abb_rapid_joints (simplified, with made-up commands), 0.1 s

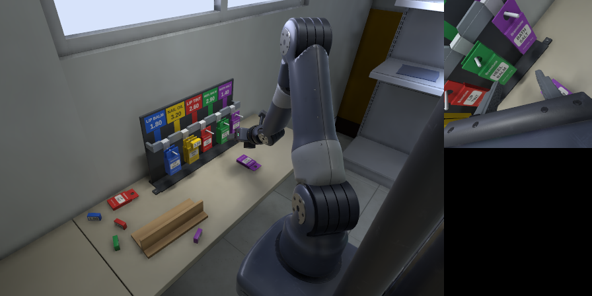R joints 38 45 110 -35 -32 40, 511 -268 125, 78 -22 -58, -47 -82 -32, 64. Torso joints 541. Base. Camera -35 448 737, 53 -60 -59, -74 -67 2
MoveAbsJ [38.2,45.3,109.7,-35.4,-32.2,40.4], v10, fine, tool0;
g_MoveTo 64.0;
Set_torso [540.6];
Set_base [0.0,0.0,0.0];

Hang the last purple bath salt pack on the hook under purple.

MoveAbsJ [35.7,43.7,109.5,-24.0,-23.0,50.6], v500, fine, tool0;
Set_base [0.0,-0.2,0.0];
